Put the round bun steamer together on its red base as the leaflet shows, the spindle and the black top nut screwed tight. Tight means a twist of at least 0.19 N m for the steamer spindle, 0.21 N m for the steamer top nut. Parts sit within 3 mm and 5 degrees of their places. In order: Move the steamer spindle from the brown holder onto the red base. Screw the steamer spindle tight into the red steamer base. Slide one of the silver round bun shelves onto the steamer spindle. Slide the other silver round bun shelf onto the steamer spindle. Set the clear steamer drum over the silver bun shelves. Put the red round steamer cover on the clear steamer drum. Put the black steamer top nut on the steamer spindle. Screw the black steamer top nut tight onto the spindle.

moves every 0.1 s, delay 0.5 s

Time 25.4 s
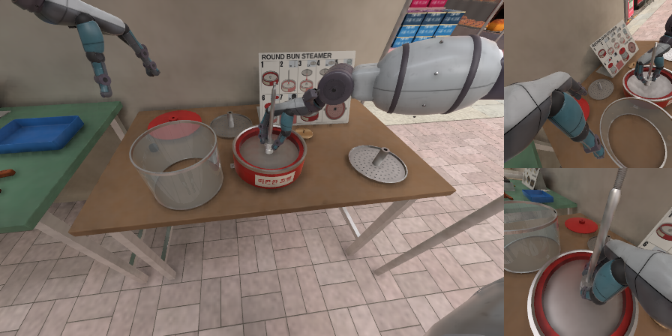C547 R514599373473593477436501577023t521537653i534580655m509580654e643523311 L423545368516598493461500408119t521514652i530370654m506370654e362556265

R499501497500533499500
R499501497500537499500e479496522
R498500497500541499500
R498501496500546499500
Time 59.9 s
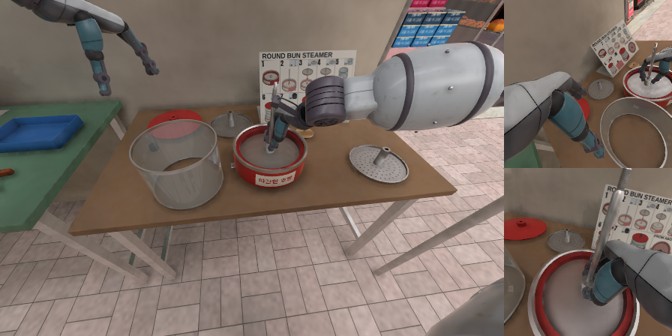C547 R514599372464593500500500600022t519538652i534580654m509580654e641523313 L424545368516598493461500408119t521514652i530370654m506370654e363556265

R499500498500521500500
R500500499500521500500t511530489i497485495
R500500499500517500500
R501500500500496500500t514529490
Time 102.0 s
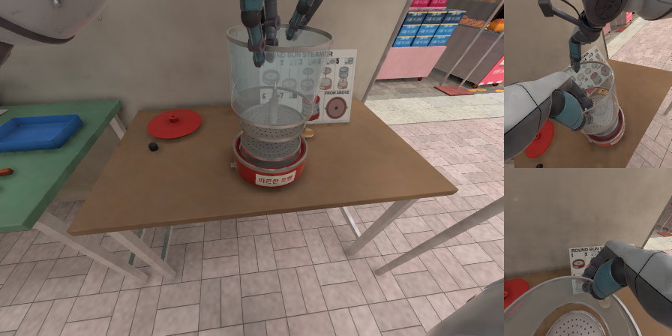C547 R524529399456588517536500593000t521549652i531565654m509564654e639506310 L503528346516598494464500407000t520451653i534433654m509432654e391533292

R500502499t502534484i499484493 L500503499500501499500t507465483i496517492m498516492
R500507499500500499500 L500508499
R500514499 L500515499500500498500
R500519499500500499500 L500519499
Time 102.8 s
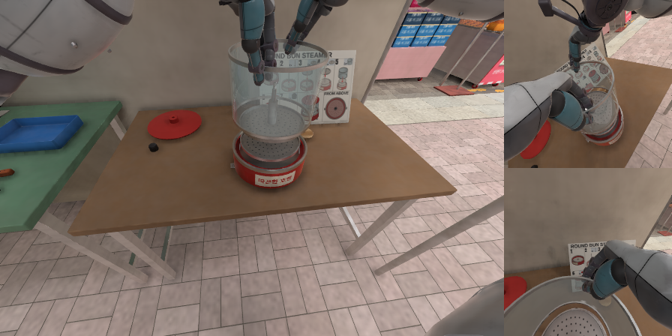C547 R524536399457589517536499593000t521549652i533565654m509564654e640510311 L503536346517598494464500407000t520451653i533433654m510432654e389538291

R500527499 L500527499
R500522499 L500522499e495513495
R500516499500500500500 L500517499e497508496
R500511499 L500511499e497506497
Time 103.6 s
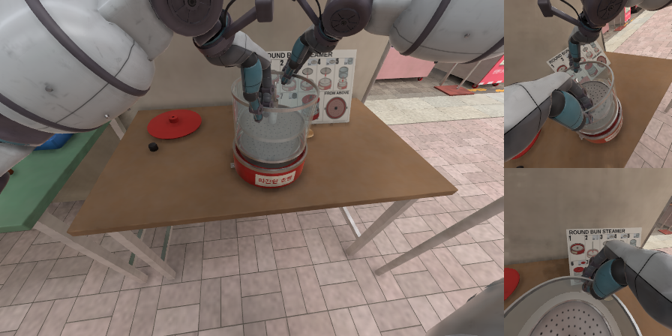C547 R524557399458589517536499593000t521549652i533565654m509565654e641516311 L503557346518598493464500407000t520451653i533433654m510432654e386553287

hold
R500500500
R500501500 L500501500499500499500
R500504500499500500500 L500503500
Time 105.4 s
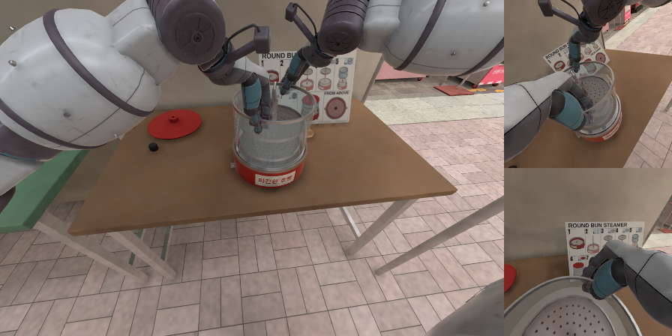C547 R525565399458589516536500593000t521549652i534565654m509565654e641518311 L503564346519598493464500407000t521451653i533433654m510432654e384558286

Rt500498500i500503500m500503500 Lt500502500i500497500m499497500
R500499500t499493500i500508500m500509499 L500499500t501507500i500493500m500493500
Rt499489500i500512500m499514499 Lt501511500i500488500m500489499
R500498500t500488500i500512500m499513500 L500498500t501512500i500488500m500489499
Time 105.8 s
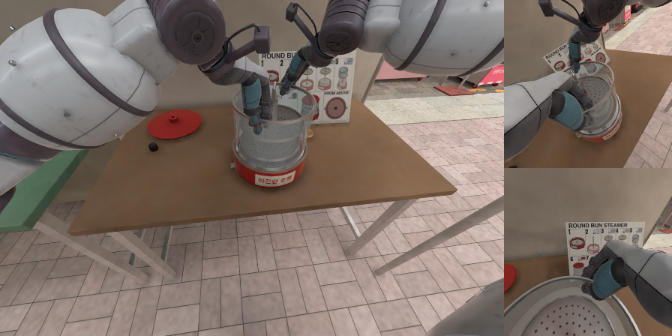C547 R525565399458589516536500593000t522546653i534567654m510566654e641518311 L503564346519598493464500407002t520453653i534431654m510431655e384558286

R500495500t500488501i500512501m499511501 L500495500t500511500i500489500m500490500
R500492500t500489501i500511501m500510501 L500491500t500511500i500490500m500490500
R500487500t500489500i500511500m500511500 L500486500t500511500i500489500m500489500
R500483500t500489500i500511500m500511500 L500482500t500511500i500489500m500489500
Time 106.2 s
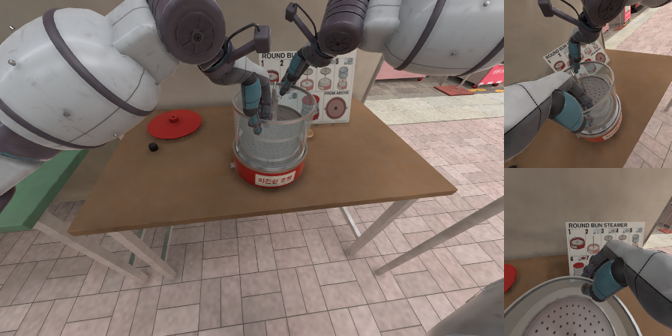C547 R524564399458589516536500593009t521543653i534572654m510572654e641518311 L503564346519598493464500407011t521457653i533426654m509426655e385558286

R500478500500499500500t500493500i500507500m500507500 L500477500t500509500i500491500m500491500
R500474499500498499500t500497500 L499473500500499500500i500496500
R503470498500496498500 L495470505500499501500e502477504
R507468497500494497500e504496494 L490471511500499502500e500477502
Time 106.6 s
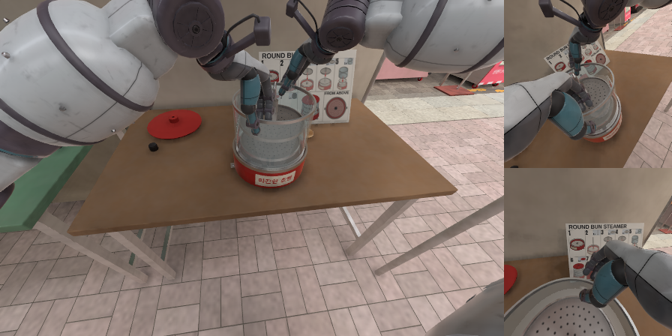C547 R525563399458589516536500593035t521530653i534585655m509585654e641517311 L503562346519598493464500407035t521469653i534413654m510414654e385557286

R519472492500493497500e513504487 L480478520501499502500e496483499
R529478486499491496500 L472488528501499502500e492492495
R539484480499490496500 L464496536501498502500e490497493
R543487478500489496500 L461501539501498502500e491499493
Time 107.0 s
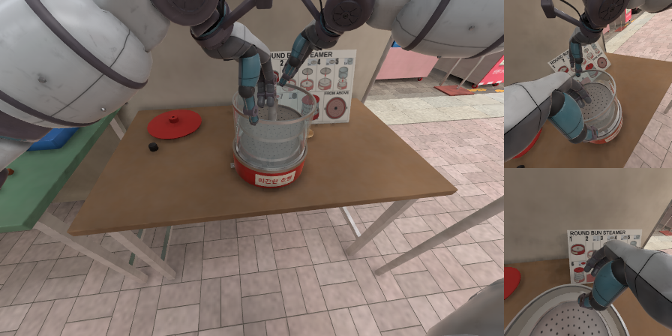C547 R524553398459590516534499594055t521520653i534595655m509595654e641515311 L502552346519598493464500407059t521481653i534402654m510402654e386552288

R548495476499489495500 L459509539500498502500e491503493
R550498475499488495500 L459514539501498502500
R550501474499487495500 L460519539501498503500
R550501475499487495500 L460521539501498503500
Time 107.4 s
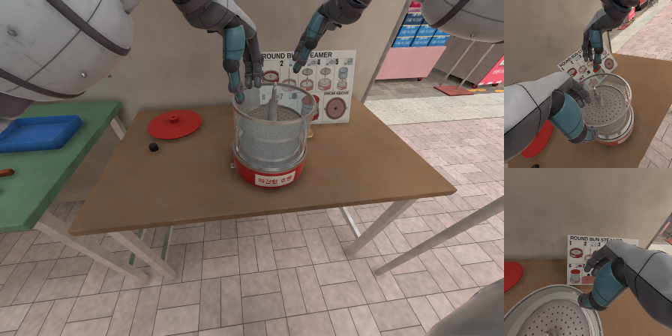C547 R533543394462592511524498597055t521521653i534595655m509596654e646516306 L493544355516599494466500406059t521482653i534402654m510402654e385545288

R550502475499488494500 L461523538501498503500
R550504475499488494500 L461525538502498502500e497507497
R550505474499488494500 L462526537502498502500e498505498
R550504474499488494500 L462526537502498503500
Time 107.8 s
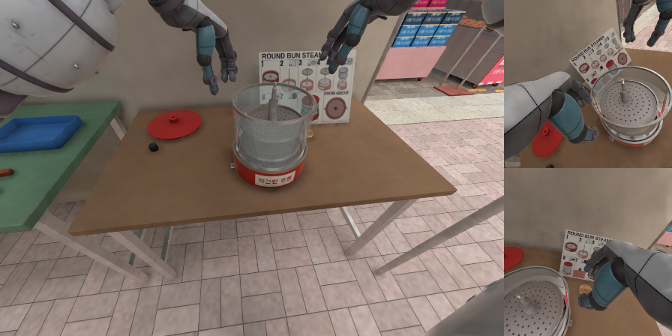C547 R553540384467594506508497600055t521521653i534595655m509596654e657526292 L477548371514599495468500405059t521482653i534402654m510402654e381546285

R549504475499488495500 L463527536
R547505477498489495500e506523474 L464528536502498503500
R541504480498491496500e504518478 L464529537502498503500
R534504483499493496500e503515481 L464528537502498503500
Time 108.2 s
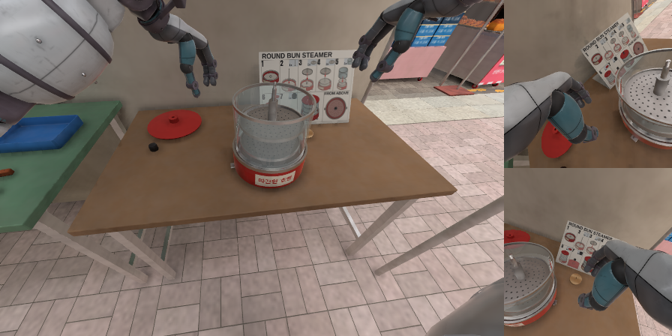C547 R574541373474596500491497600055t521521653i534595655m509596654e665539277 L461557387511599496470499405059t521482653i534402654m510402654e380549284

R526503487 L463528536501498503500
R519503491 L464530536501498503500
R510501495 L464530536502498503500
L465531536502498503500
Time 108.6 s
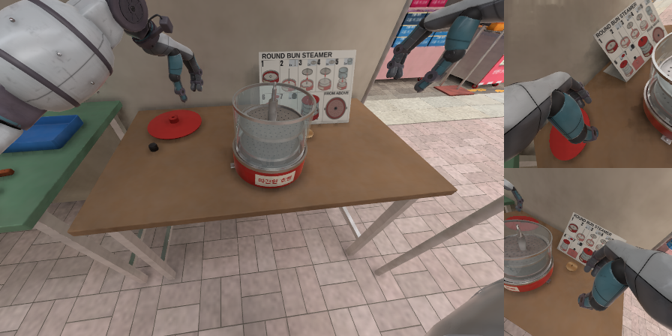C547 R593543363481598496475499597055t521521653i534595655m509596654e669552264 L445568402507600497473499404059t521482653i534402654m510402654e381552284

R500500500 L466531534502498503500
L468531533
L472529528502499502500
L478526523502499502500
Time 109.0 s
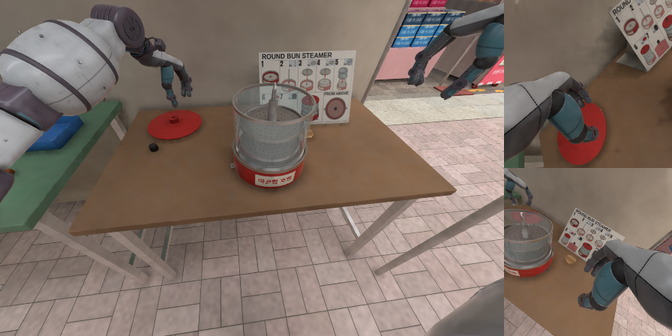C547 R603545358483598495471499596055t521521653i534595655m509596654e670558258 L430580417504600498475499403059t521482653i534402654m510402654e386554288

L485521516
L491517510
L497510505
hold
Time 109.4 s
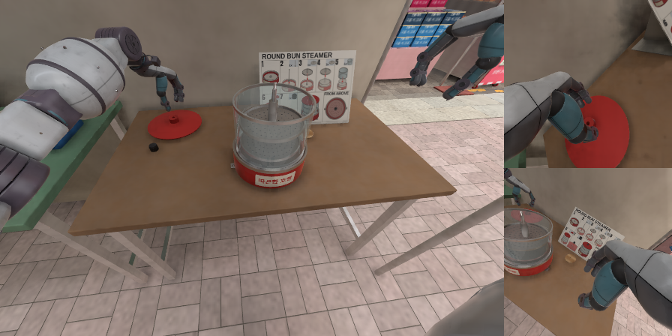C547 R604545358483599495471500596055t521521653i534595655m509596654e670558257 L416593430502600499477499403059t521482653i534402654m510402654e396555294

hold
hold
hold
L499506499t500495500i500503500m500503500
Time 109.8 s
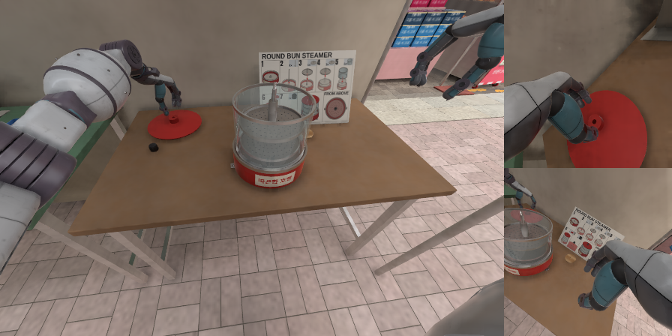C547 R603545358483598495471500596055t521521653i534595655m509596654e670558257 L410601436501600500477500403059t521482653i534402654m510402654e404555299

L497514498i500505500m500505500e496505498
L497521498e497508498
L497522499t500497500i500501500m499501500
L499520499t501490499i500504500m499503500
L500515500t500499500i500501500m500501500
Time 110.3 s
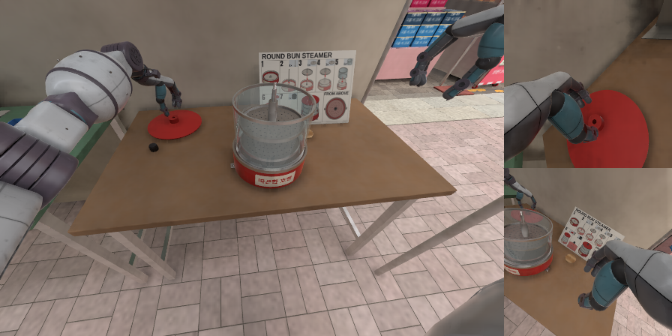C547 R603545358483598495471500596055t521521653i534595655m509596654e670558257 L410602436500600500478500403059t521482653i534402654m510402654e405555299

L500508500t500495500i500504500m500504500
L500503500t499505500i500499500m500499500
Lt500504500
hold
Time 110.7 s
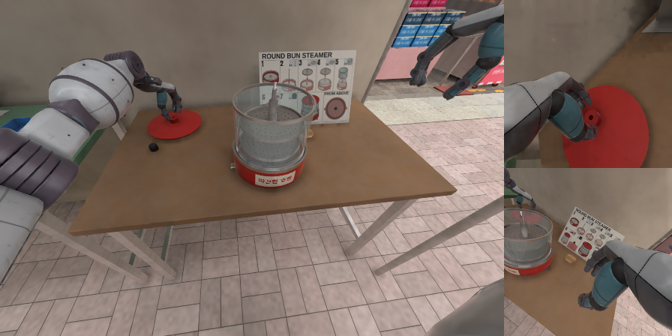C547 R604545358483598495471500596055t521521653i534595655m509596654e670558257 L409608436500600500477500403050t521477653i534406654m509406654e404558298

hold
Lt500497500i500503500m500503500
Lt500496500i500505500m500504500
L500501500t500496500m500504500
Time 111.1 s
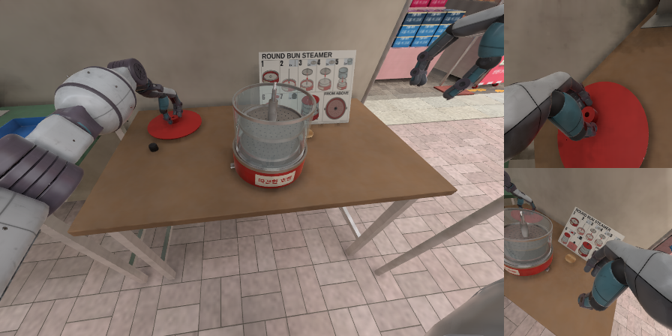C547 R604545358483598495471500596055t521521653i534595655m509596654e670558257 L409613435500600500478500403043t522472653i533409654m509409654e405560298

Lt500497500i500505500m500504500
Lt500497500i500504500m500504500
Li500504500m500504500
Lt500497500i500504500m500504500
Lt500502500i500505500m500499500
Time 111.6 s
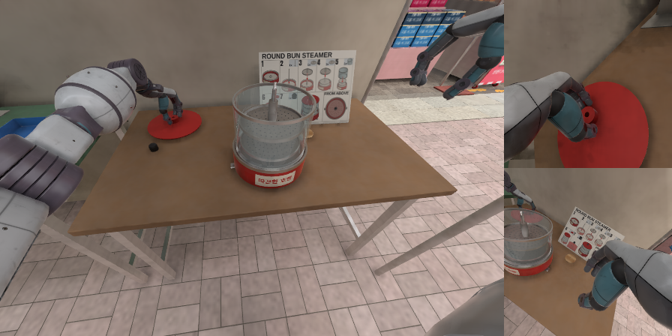C547 R604545358483598495471500596055t521521653i534595655m509596654e670558257 L409613435500600500478500403046t522475653i534409654m509408654e405560298

Lt500491499i499504499m500504499
Lt501480495i499508497m500509497
Lt502477495i499508497m500510497
Lt502481495m500508497
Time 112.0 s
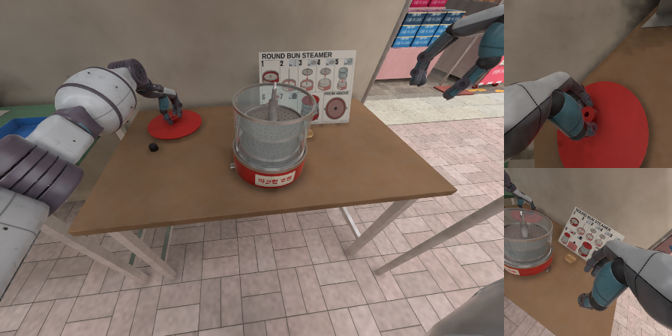C547 R604545358483598495471500596055t521521653i534595655m509596654e670558257 L409613436500600500478500403036t522471653i534416655m509414654e405560298

Lt502480495i499510498m500510497
hold
Lt501479495
hold
Lt502478494i498511497
Lt502475493i498512497m499512496
Lt502472492i498514496m499513495
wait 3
L501493500
L502485499
L504475498
L507468495
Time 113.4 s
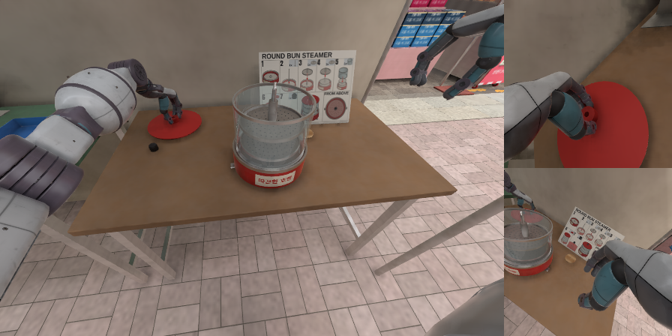C547 R604545358483598495471500596055t521521653i534595655m509596654e670558257 L409613435500600500478500403031t522469653i534418654m508416654e405560298

L513461492
L519457489e483486494
L525454486499500500500e484483494
L528452483
L531452482
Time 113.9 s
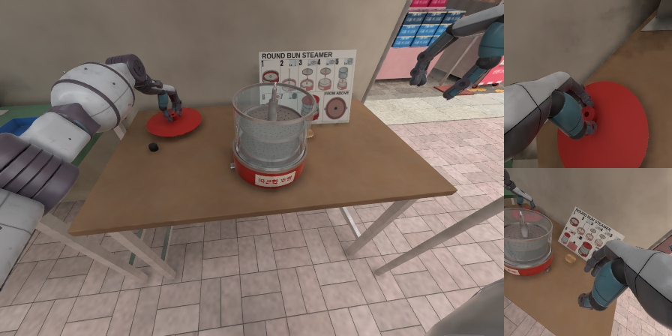C547 R604545358483598495471500596055t521521653i534595655m509596654e670558257 L410608435500600500478500403031t521469653i534418654m508416654e403558297

L532453481
L534455480
L534455480e495482498
L536456479e497480500
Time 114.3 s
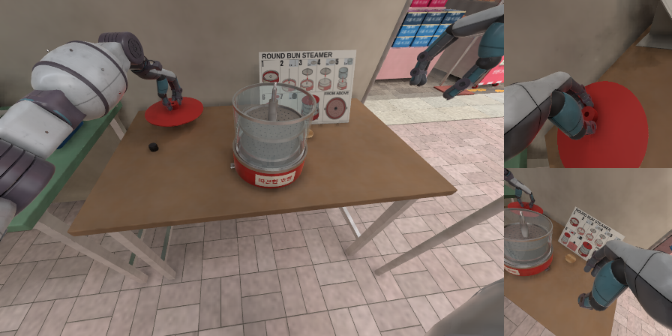C547 R604545358483598495471500596055t521521653i534595655m509596654e670558257 L417592431500600500478500403031t521469653i534418654m508416654e397554294

L537457479e500480501
L539459478e502481502
L539460477
L541463476
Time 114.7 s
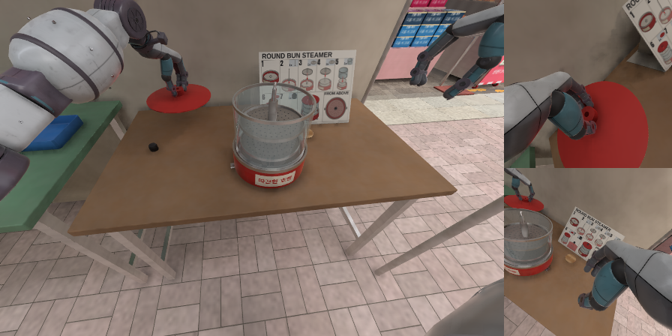C547 R604545358483598495471500596055t521521653i534595655m509596654e670558257 L428576424499600500478500402031t521469653i534418654m508416654e392548293

L542465476t504472492m500513496
L544468475
L545471474e510483505
L546475473e510482505
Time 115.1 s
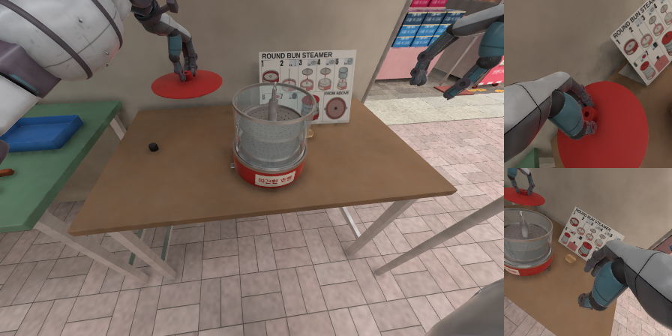C547 R604544358483598495471500596055t521521653i534595655m509596654e670558257 L444557415500600500478500403031t521469653i534418654m508416654e391541292

L547478472
L549485471
L550487471
L550493471
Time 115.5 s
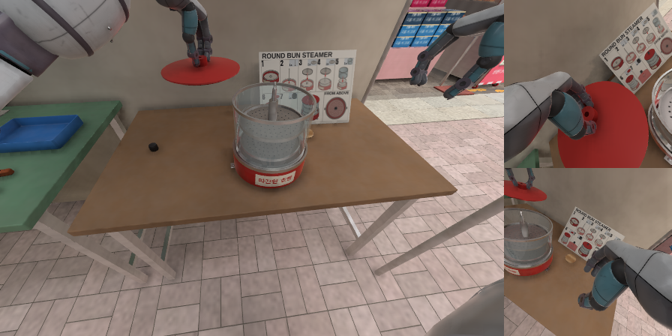C547 R604544358483598495471500596055t521521653i534595655m509596654e670558257 L461543405500600500478500403031t522469653i534418654m509416654e394535294

L549495471
L548498472e520493509
L544500474e519493508
L537502478e517496507
